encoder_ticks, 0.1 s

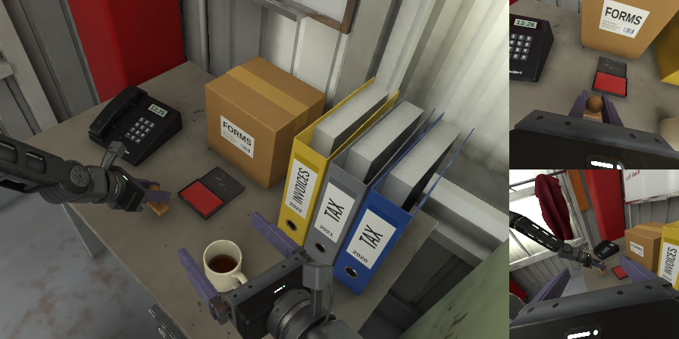R joints 0 -42 -70 137 29 64 60, 286 -361 1012, 80 54 -26, 54 -84 -6, 110. L joints -31 60 1 100 30 -13 131, 560 -197 766, 49 -46 -74, -68 -73 0, 30. Torso joints 503. Camera 11 -371 1486, 65 -6 -75, -3 -100 5
2051,1573,1255,3609,2378,2780,2735,110,1697,2731,2055,3183,2388,1904,3544,30,503

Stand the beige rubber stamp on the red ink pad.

2051,1573,1254,3609,2378,2781,2735,110,1668,2744,2033,3150,2414,1927,3541,0,503
